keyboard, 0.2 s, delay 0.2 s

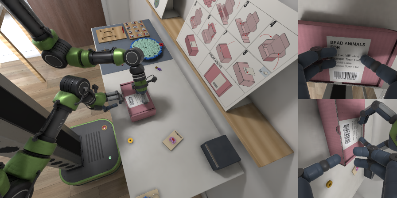R -124 611 352, 73 62 28, 58 -79 22, 20, tips 0 -20 129, 12 18 130, -12 18 130. L -20 649 413, 2 100 3, 35 2 -94, 41, tips 0 32 133, 12 -26 130, -12 -26 130. Base. Camera 723, 3 85 53, 100 -3 0

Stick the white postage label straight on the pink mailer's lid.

R> d7 r11 s31 L> a1 f5 s1 x5 thumb 0 -1 -1
